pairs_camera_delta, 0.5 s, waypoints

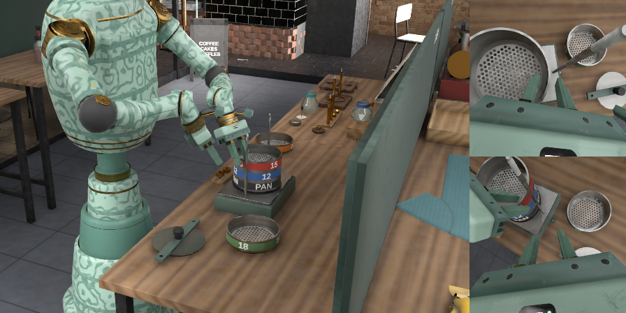R -56 3 1699, 46 74 49, 28 40 -87, 38. L 25 11 1798, 35 94 3, -68 28 -68, 32. Base. Camera 888, 2 -92 -39

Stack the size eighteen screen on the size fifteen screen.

R: position x=+48 y=+87 z=-2 rotation rx=-0.8 ry=+6.3 rz=+2.5 | L: position x=+19 y=-69 z=+41 rotation rx=+0.1 ry=-6.6 rz=-2.9 | base forward=+0 left=+0 turn_left=+0.0
